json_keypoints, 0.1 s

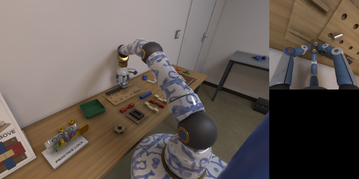R 660 -157 28, -1 0 -100, -5 100 0, 23, tips 0 -19 147, 17 10 147, -17 9 147. Base. Camera -22 335 529, 63 -56 -54, -64 -77 5
{"arm": {"points": [661.9, -157.3, 147.8, 661.6, -178.1, 27.7, 659.3, -135.4, 27.9], "thumb": [0.0, -19.4, 146.5], "index": [16.7, 9.6, 146.7], "middle": [-16.9, 9.4, 146.7]}, "base": [0.0, 0.0, 0.000]}

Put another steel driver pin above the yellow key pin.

{"arm": {"points": [661.5, -157.3, 146.1, 661.3, -178.3, 26.0, 659.1, -135.3, 26.2], "thumb": [0.0, -18.7, 146.5], "index": [16.3, 9.3, 146.0], "middle": [-16.5, 8.8, 146.4]}, "base": [-0.1, 0.1, 0.000]}
